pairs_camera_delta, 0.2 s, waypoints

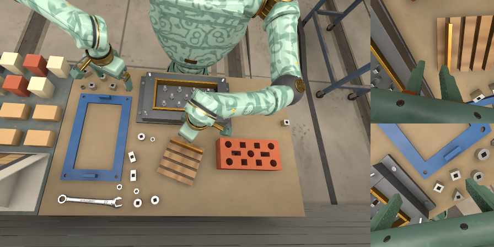R -249 -152 610, -10 32 94, -90 -43 5, 110. L 22 28 596, -10 32 94, -59 74 -31, 26. Base. Camera 691, 10 -32 -94

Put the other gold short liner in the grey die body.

R: position x=+0 y=+0 z=+0 | L: position x=+11 y=+31 z=-15 rotation rx=+0.8 ry=-3.9 rz=-11.3 | base forward=+0 left=+0 turn_left=+0.0
